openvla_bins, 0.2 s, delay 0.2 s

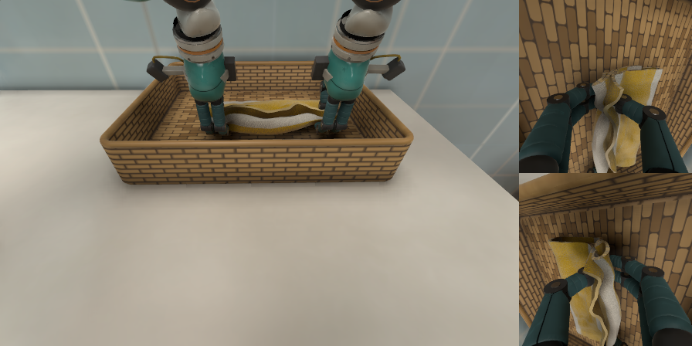R 126 -103 428, 1 43 90, 2 90 -43, 6, tips 0 -13 144, 12 10 145, -12 10 145. L -78 -100 426, -1 44 90, 0 -90 44, 4, tips 0 10 142, 12 -10 145, -12 -12 145. Base. Head 0 42. Camera 248, 0 -74 -67

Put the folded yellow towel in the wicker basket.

128 129 127 125 128 128 0 128 120 133 128 135 131 128 135 131 128 129 128 125 128 128 0 128 136 132 128 121 131 128 121 131 128 128 128 128 128
